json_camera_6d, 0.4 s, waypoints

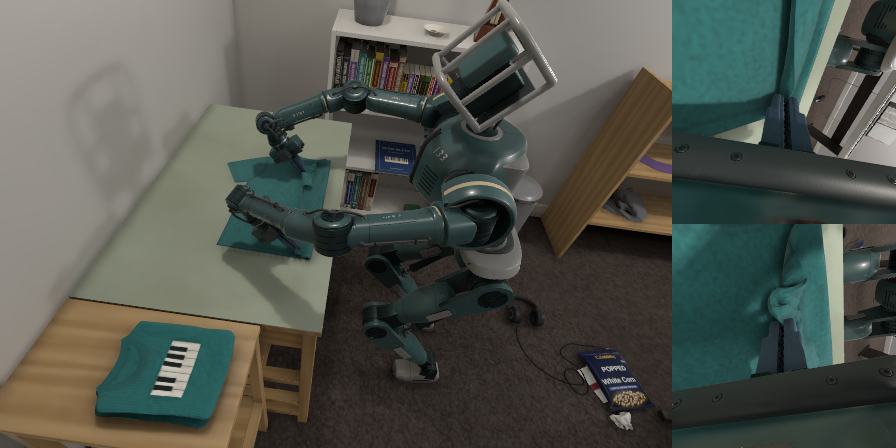R -115 -189 1302, 53 65 54, 84 -32 -45, 3. L -113 62 1057, 63 60 49, 77 -40 -51, 4. Base. Camera 826, 9 -70 -71
{"right": {"position": [-0.115, -0.189, 1.302], "rotation": [0.119, -0.690, 0.714, 0.837, -0.317, -0.445], "gripper": 0.003}, "left": {"position": [-0.113, 0.062, 1.057], "rotation": [0.110, -0.694, 0.712, 0.766, -0.397, -0.506], "gripper": 0.004}, "base": [0.000, 0.000, 0.000]}

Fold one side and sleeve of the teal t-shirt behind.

{"right": {"position": [-0.109, -0.195, 1.297], "rotation": [0.120, -0.690, 0.714, 0.837, -0.317, -0.446], "gripper": 0.001}, "left": {"position": [-0.110, 0.060, 1.054], "rotation": [0.110, -0.691, 0.714, 0.771, -0.394, -0.500], "gripper": 0.002}, "base": [0.000, 0.000, 0.000]}
